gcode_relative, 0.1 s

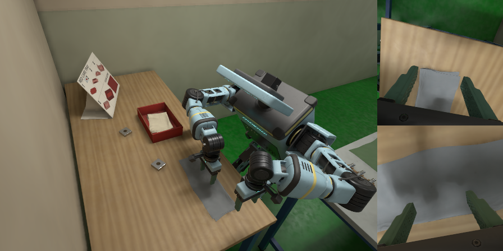R 510 55 856, 0 -1 -100, -11 -99 1, 78. L 527 293 961, -1 0 -100, 99 -11 -1, 67. Base. Camera 993 531 1688, -46 -62 -63, -83 55 6

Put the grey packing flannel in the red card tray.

T1 G91 G1 X1.2 Y0.8 Z-7.6
